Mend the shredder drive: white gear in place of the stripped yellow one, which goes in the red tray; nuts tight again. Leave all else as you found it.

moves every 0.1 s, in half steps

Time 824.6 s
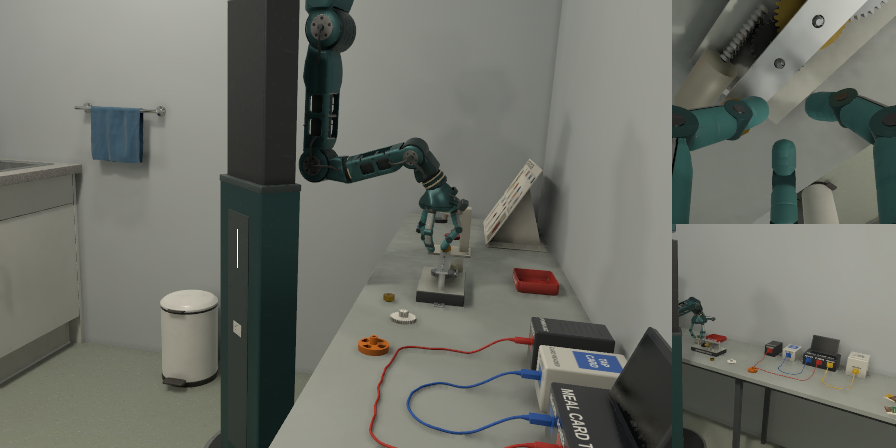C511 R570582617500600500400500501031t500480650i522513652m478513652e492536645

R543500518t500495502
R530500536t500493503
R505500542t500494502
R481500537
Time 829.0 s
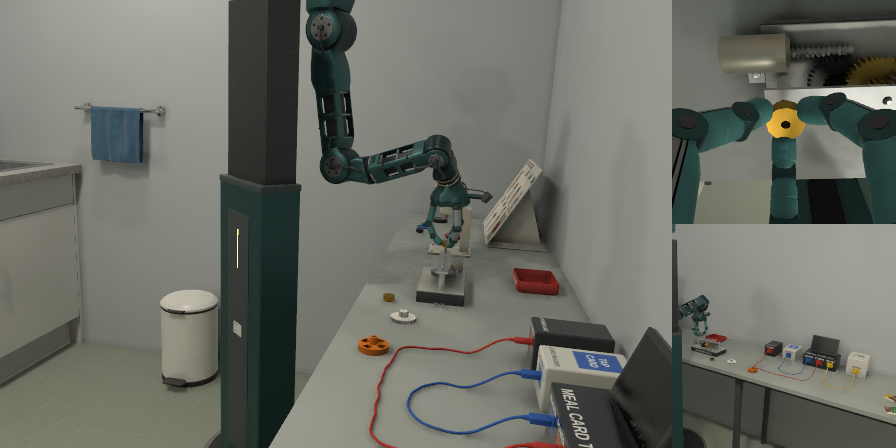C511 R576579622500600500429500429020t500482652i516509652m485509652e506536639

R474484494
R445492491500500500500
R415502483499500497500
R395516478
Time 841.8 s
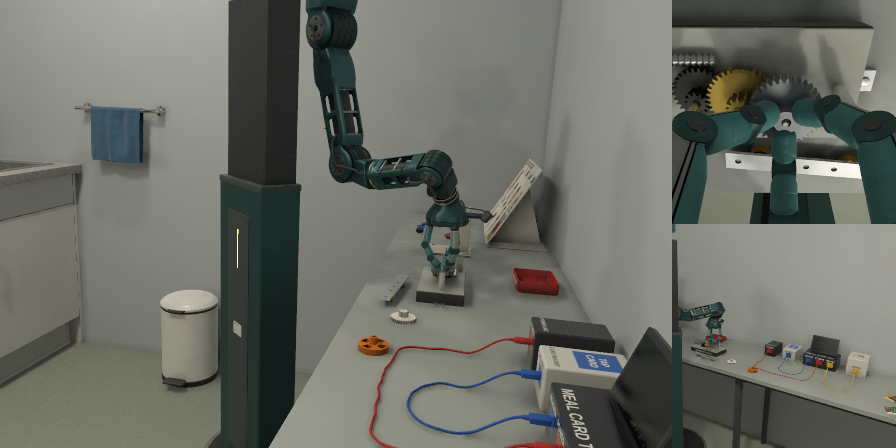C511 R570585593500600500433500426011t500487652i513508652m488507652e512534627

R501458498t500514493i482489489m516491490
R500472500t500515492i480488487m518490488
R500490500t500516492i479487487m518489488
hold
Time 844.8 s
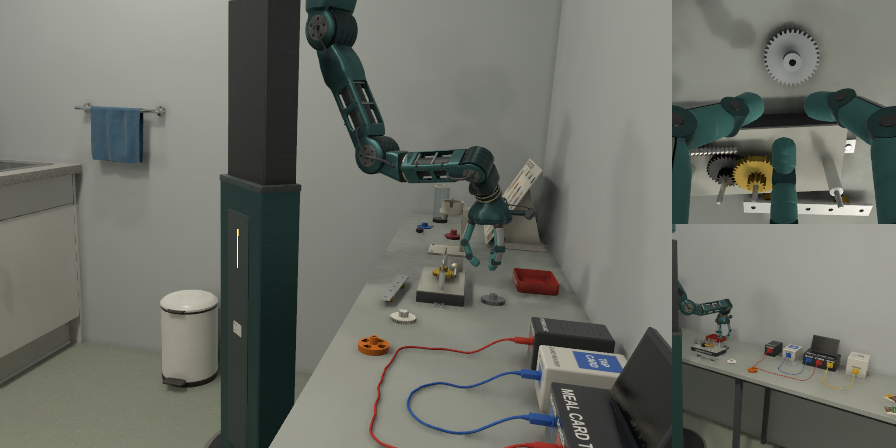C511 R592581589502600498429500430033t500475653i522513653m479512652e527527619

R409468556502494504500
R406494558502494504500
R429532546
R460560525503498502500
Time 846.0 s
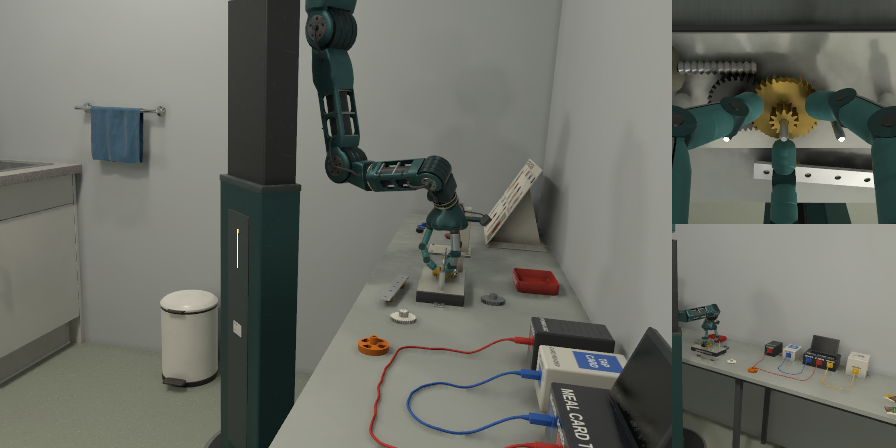C511 R572590601500600500432500427034t500475653i522513653m478512652e510535632

R502502501t500506500i494497500m504498501
R502504501t500512500i489494500m509495501
Rt500513500i488493499m510494500
Rt500504499i494497498m505497498
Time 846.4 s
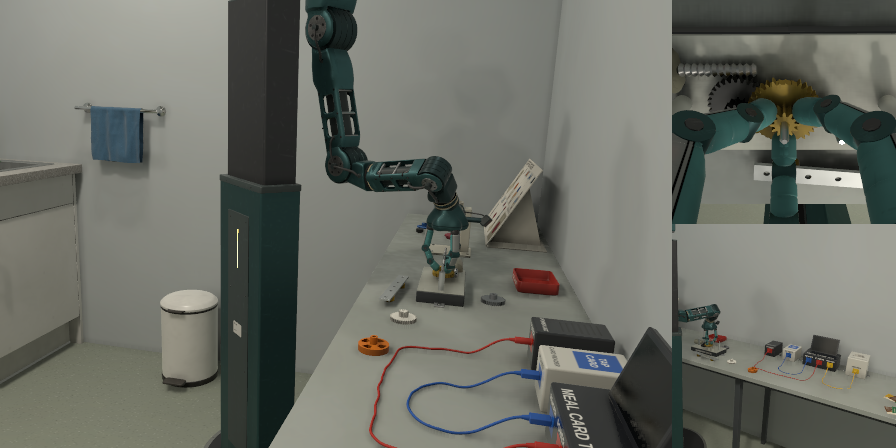C511 R572591602500600500432500427014t500486653i513508653m486508653e510535632

Rt500509495i488493493m513493493
Rt500514491i482489488m519489488
Rt500516492i480489488m520489488
R500498500
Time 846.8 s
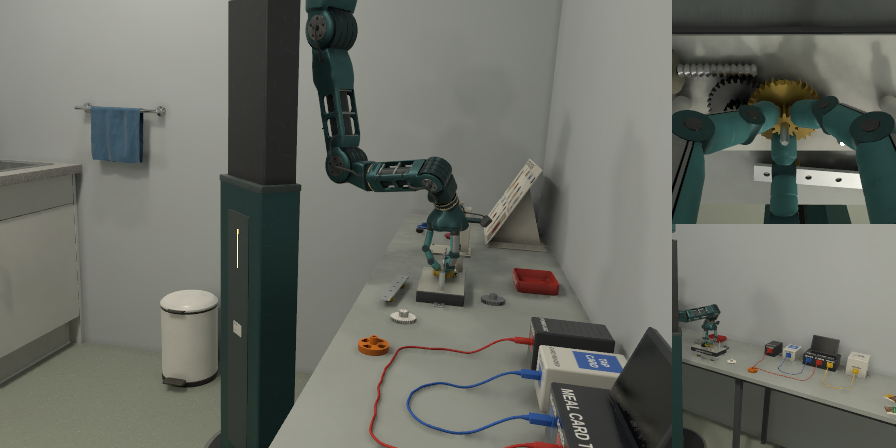C511 R572591602500600500432500427010t500487651i512507652m488507652e510535632

R500488500t500514493
R500476500
R500468500
R500464500
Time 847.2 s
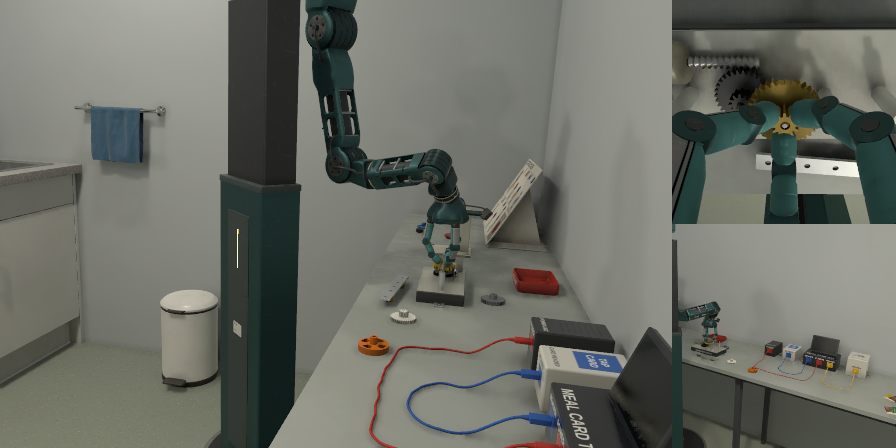C511 R572585602500600500432500427010t500487651i512507652m488507652e510535632

R500462500
R500466500
R500478500
hold
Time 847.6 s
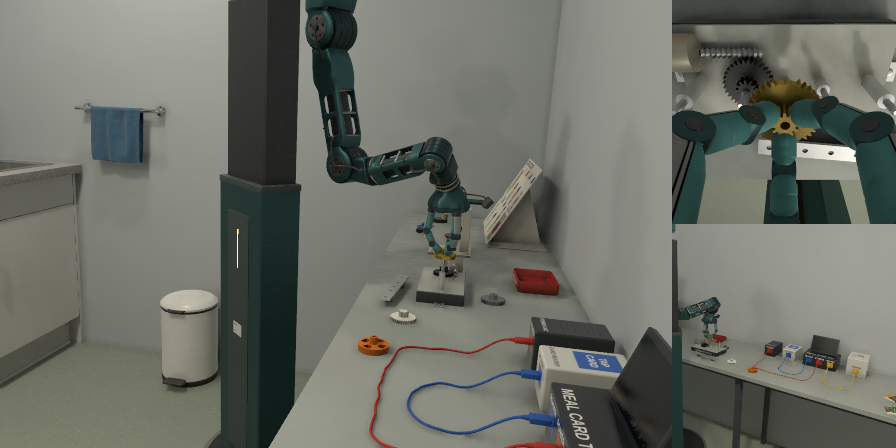C511 R572580602500600500432500427010t500487651i512507652m488507652e511534631

hold
hold
R515486502497504494500
R536472505496510484500
R561470510496518472500
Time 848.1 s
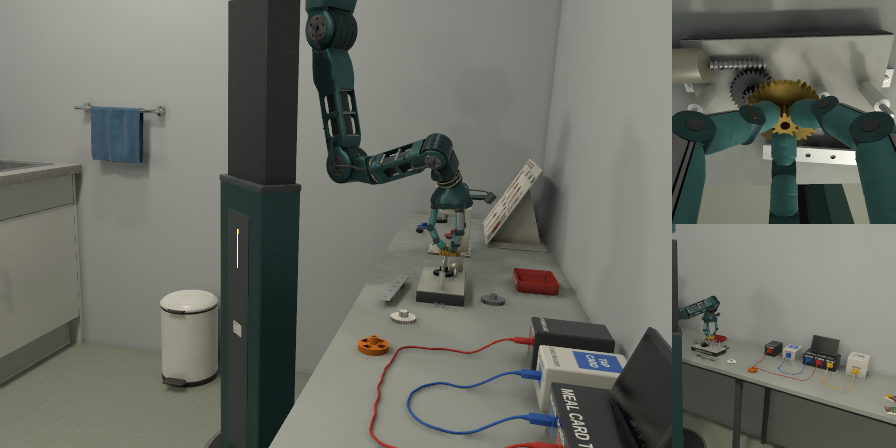C511 R576577602506600499429503429010t500487651i512507652m488507652e510534632

R582472514494524462500
R595474516492526458500
R599474516492528458500
R605478518496530472500i481488487m518489489
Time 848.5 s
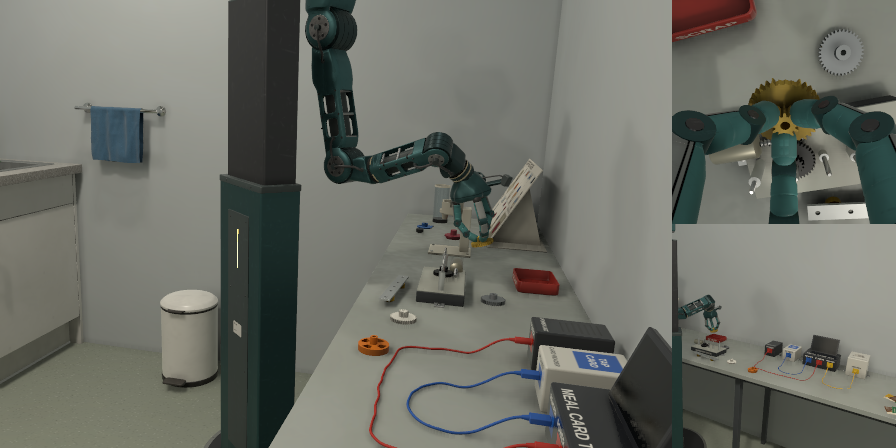C511 R596571605533594490421522443010t500487651i512507652m488507652e509535635

R608484517502532489500
R611490516508532510500
R609494515514530524500
R605496515517528531500i481488487
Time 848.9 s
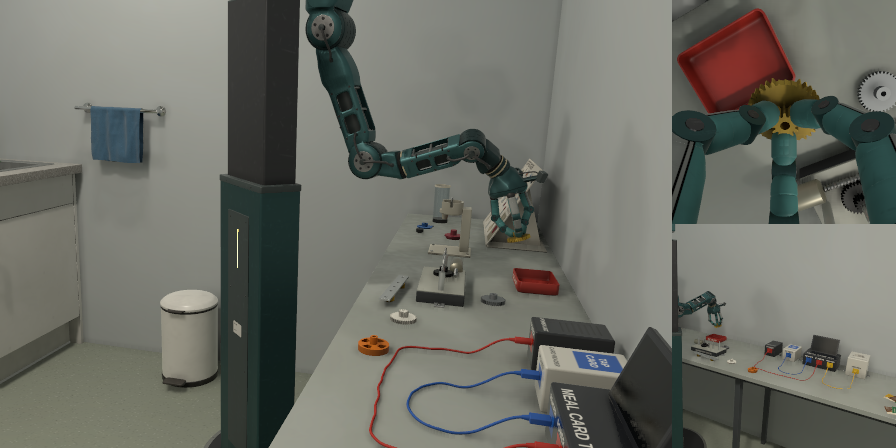C511 R620568608525596488409520464010t500487651i512507652m488507652e528530632

R594498513518526533500i481488487
R576498512517522531500i481488487
R558496508512518523500i481488487
R532498505506510513500i481487487
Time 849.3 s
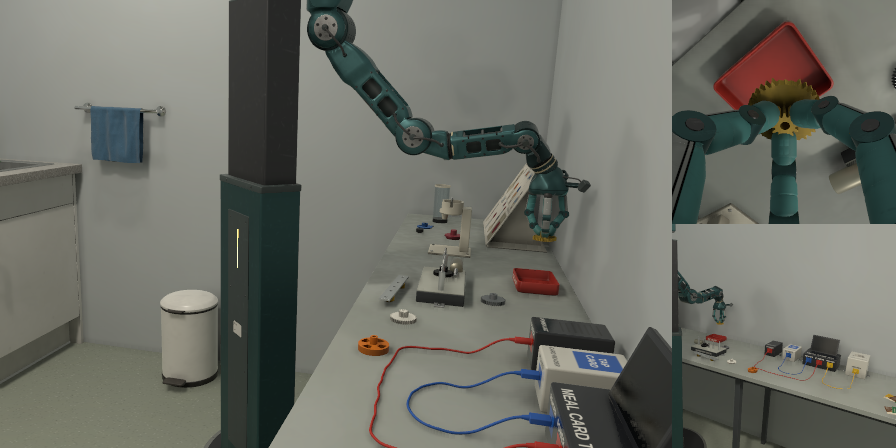C511 R636568611501600497402501482010t500487651i512507652m488507652e554512627

R510500503i481487487
Ri481487487
Ri481487487
Ri481487487
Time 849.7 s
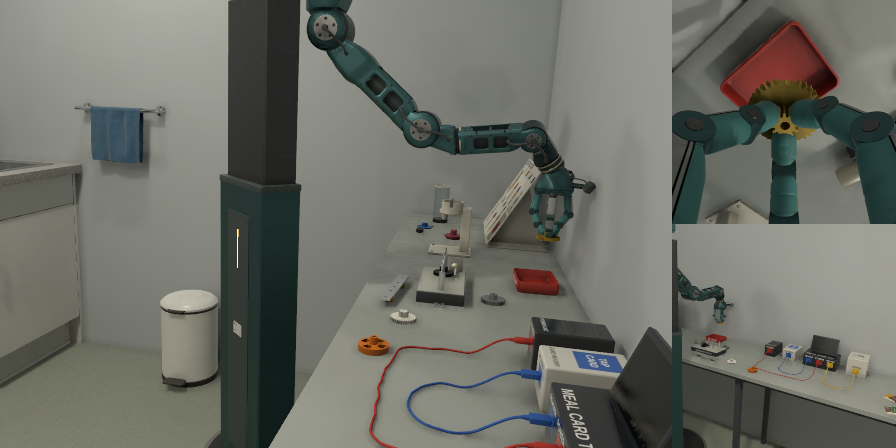C511 R638568612500600498401499483010t500487651i512507652m488507652e557510627

R500508500i481487487m518489489e501506498
R501522498i481487487m518489489e501522498
R500538500i481487487m518489489e501536498
R500548500i481487487m518489489e501540498
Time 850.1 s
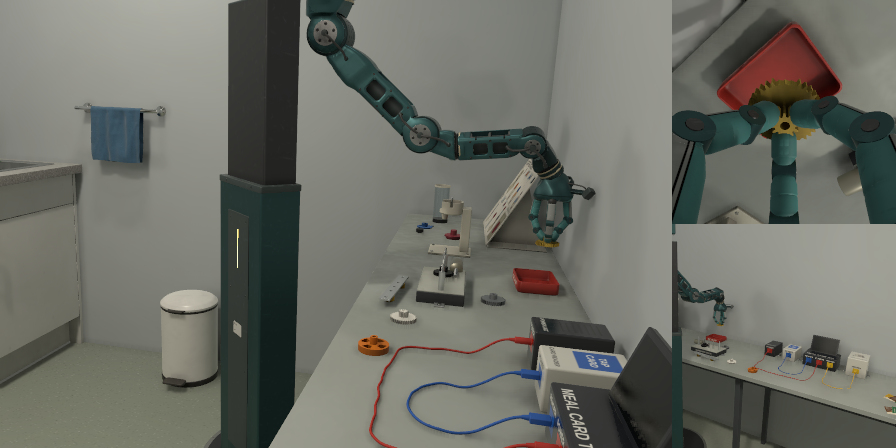C511 R638573611500600498401499483010t500487651i512507652m488507652e557514627

R500548500i481487487m518489489e501540498
R500542500i481487487m518489489e501540498
R500538500i481487487m518489489e500540500
R500534500i481487487m518489489e500540500
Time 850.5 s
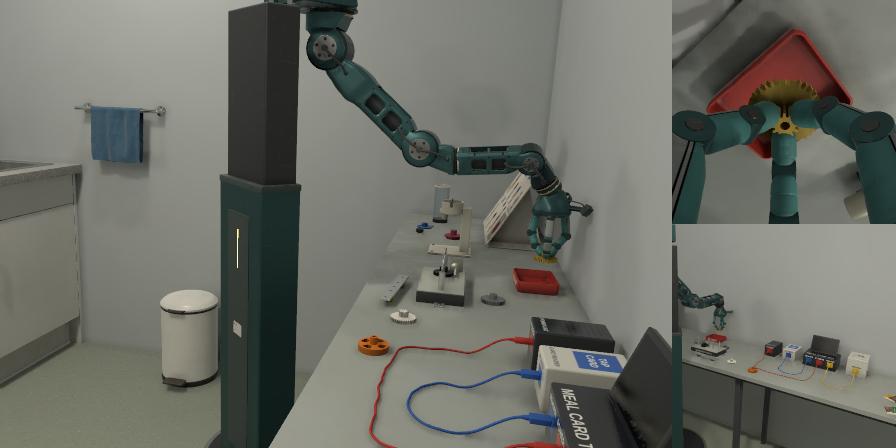C511 R638583611500600498401499483010t500487651i512507652m488507652e557523627

R500522500i481487487m518489489e500536500
Ri482487487m518489489
Ri482487487m518489489
Ri482487487m518489489
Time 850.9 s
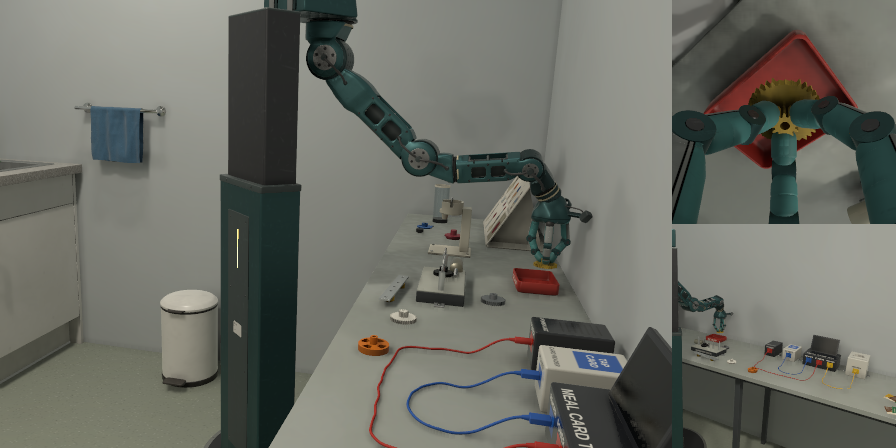C511 R638586611500600498401500483010t500487651i512507652m488507652e557527627

R497500501i482487487m518489489
Ri482487487m518489489
R496508507502500501500i482487487m518489489
R492522518i482487487m518489489
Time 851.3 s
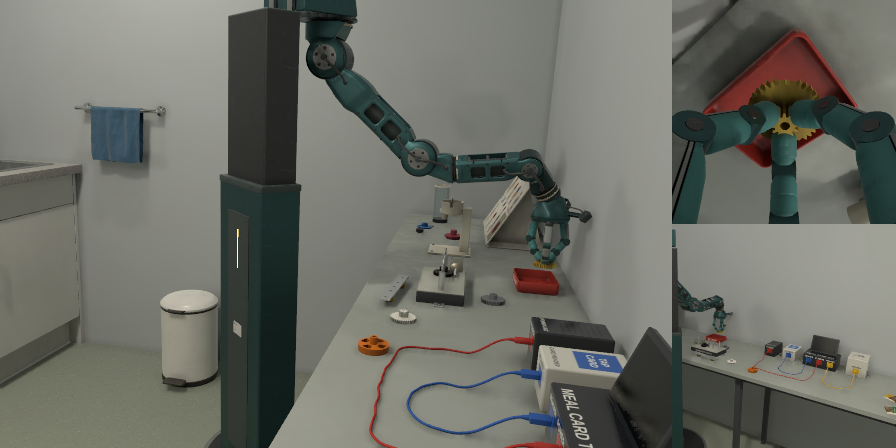C511 R637586612500600498401499483010t500487651i512507652m488507652e556528627

R488536525502500501500i482487487m517489489
R486544524503500499500i482487487
R490542517i482487487
R495536509i482486487
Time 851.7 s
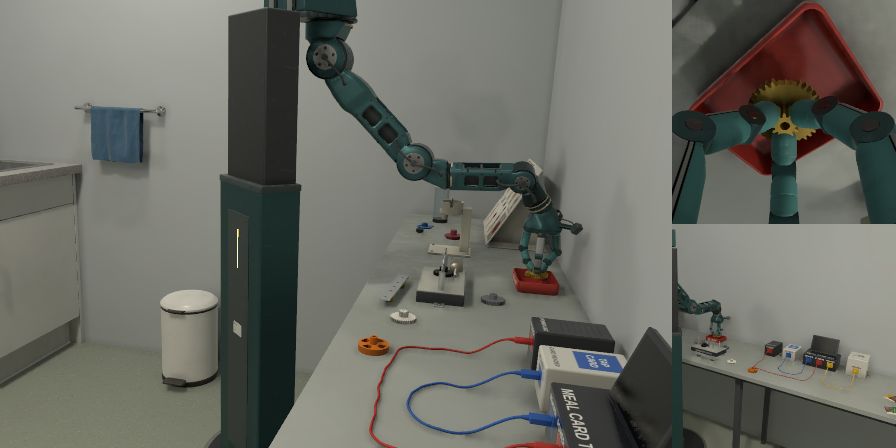C511 R635595617500600500401500483010t500487651i512507652m488507652e554531629

R499530502i482486487m517489489
R500526500i482486487m517489489
R500520500i482486487m517489489
Ri482486487m517489489
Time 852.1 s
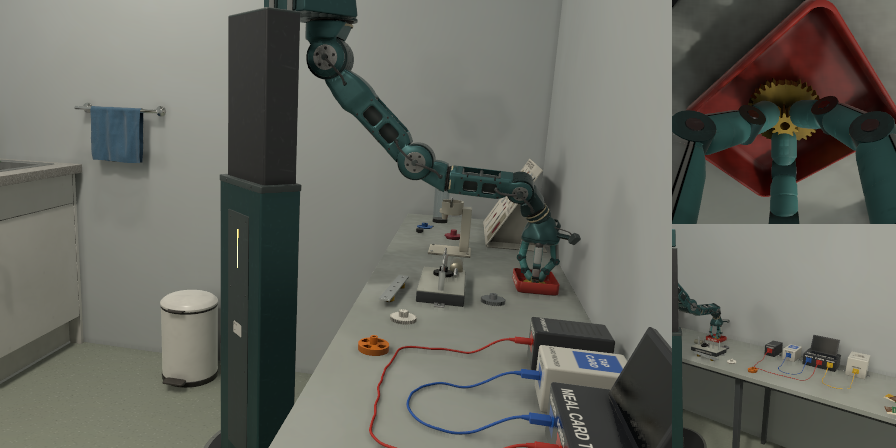C511 R635601617500600500401500483010t500487651i512507652m488507652e554530629

Ri482486487m517489489
Ri482486487m517489489
Ri482486487m517489489
Ri482486487m517489489
Rt500511494i486489491m513492492
Rt500504499i495496498m505497498
R500500500t500499500i501500500m499500500
